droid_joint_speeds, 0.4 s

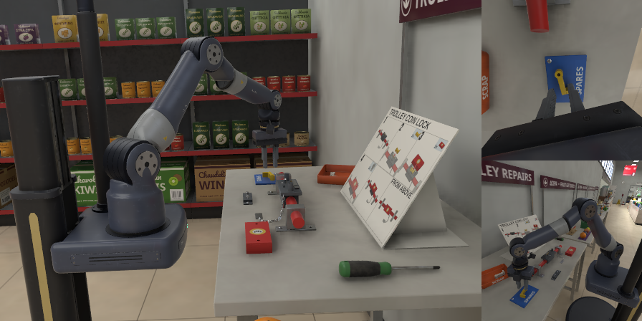R joints -47 51 62 0 67 -57, 441 415 57, 0 0 -100, -97 -24 0, 26. Torso joints 466. Base. Camera 317 -1100 432, 1 97 -23, 100 -2 -4

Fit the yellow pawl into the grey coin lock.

[0.00, 0.10, 0.05, 0.00, -0.14, 0.11, 0.77, 0.000, 0.000, 0.000, 0.000]
